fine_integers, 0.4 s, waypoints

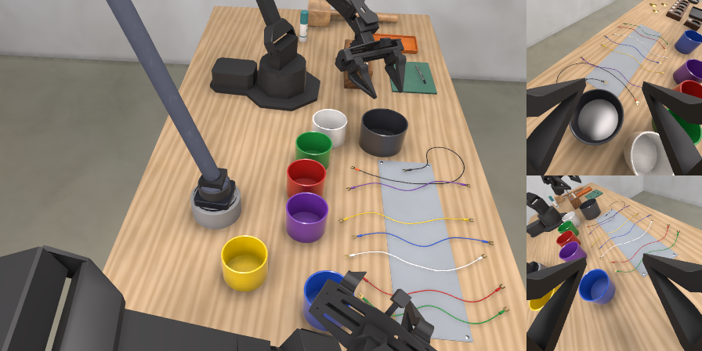R 308 -242 165, 20 86 -47, 91 -35 -24, 66. L 313 263 158, 45 -68 -57, -81 -59 6, 66. Camera 212 -594 706, -14 70 -70, 98 19 0
30821,-24199,16475,-18987,-11124,-9118,6600,31335,26277,15847,21918,-10690,10948,6600

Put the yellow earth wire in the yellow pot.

31469,-23685,16923,-18748,-11356,-9052,5891,31695,26801,15796,22081,-10539,11004,6600
